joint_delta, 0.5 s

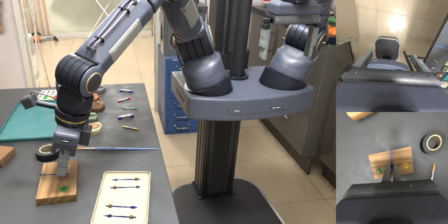R joints 16 43 -40 72 0 49 55, 449 -609 43, -3 -26 -97, -99 11 0, 5. L joints -54 31 -9 83 -9 80 48, 373 -62 255, 0 0 -100, 0 -100 0, 110. Torso joints 510. Camera 1091 -516 484, -88 20 -44, 21 98 1

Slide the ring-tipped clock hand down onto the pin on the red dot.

R506509503501503490500501
